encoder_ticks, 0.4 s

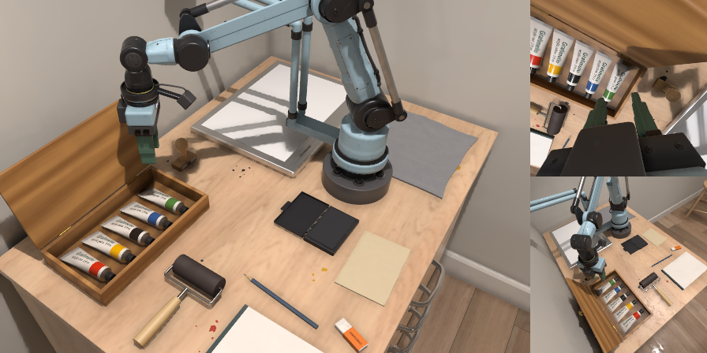R joints 48 25 108 1 88 4, 301 -334 145, 4 -2 -100, -79 -61 -2, 41. Camera 779 277 765, -60 -41 -69, -56 83 0
2600,2327,3281,2062,3046,2092,41

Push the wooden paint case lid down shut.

2640,2345,3128,2072,3037,1842,41
